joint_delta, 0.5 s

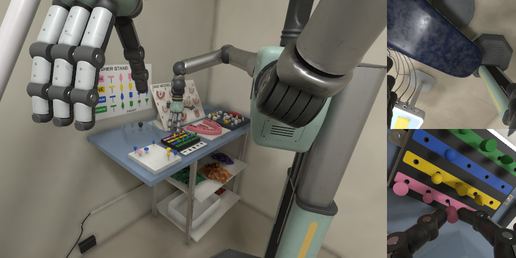R joints 105 58 -119 104 -69 9 36, 494 -330 85, -3 11 -99, -15 98 11, 10, tips 0 -14 145, 23 83 143, 0 14 146, -23 82 143. L joints 16 146 -3 112 -83 57 -164, 319 460 457, 0 0 -100, 0 -100 0, 126, tips 0 76 145, 23 -74 147, 0 -74 147, -23 -74 147. Torso joints 774. Base. Camera 164 676 520, 21 -90 -39, -97 -25 7

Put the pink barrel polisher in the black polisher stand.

R484495498487513494493490t500505498i500500500m500492497r500500500 B500500500
